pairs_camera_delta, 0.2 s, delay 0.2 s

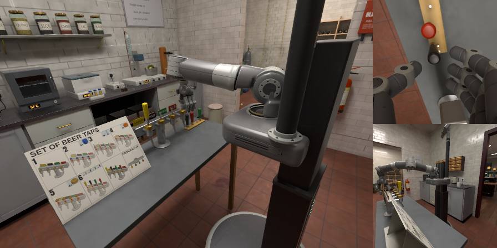R 0 -113 1287, 9 92 38, 56 27 -78, 42, tips 0 -34 176, 30 32 178, 0 32 178, -30 31 178. Base. Camera 1392, -6 -91 -42

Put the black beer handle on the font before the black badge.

position x=-1 y=+3 z=+0 rotation rx=+0.4 ry=-0.2 rz=+0.0 grip=-1 thumb thumb_x=+0 thumb_y=-1 thumb_z=+0 index index_x=+0 index_y=+0 index_z=+0 middle middle_x=+0 middle_y=-1 middle_z=+0 ring ring_x=+0 ring_y=+0 ring_z=+0 | base forward=+0 left=+0 turn_left=+0.0
